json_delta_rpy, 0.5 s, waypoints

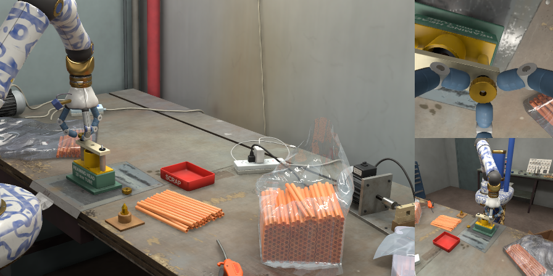R 481 253 122, 0 0 -100, 25 97 0, 30, tips 0 -23 132, 20 11 132, -19 12 132. Base. Camera -387 -1312 718, 61 72 -32, 77 -64 2

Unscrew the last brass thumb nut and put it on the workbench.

{"arm": {"position": {"x": 0.0, "y": -0.3, "z": -0.1}, "rotation": {"roll": -0.3, "pitch": -0.1, "yaw": -65.6}, "grip": 0.22, "index": {"index_x": -0.2, "index_y": -0.2, "index_z": -0.4}, "middle": {"middle_x": 0.0, "middle_y": 0.1, "middle_z": 0.0}}}
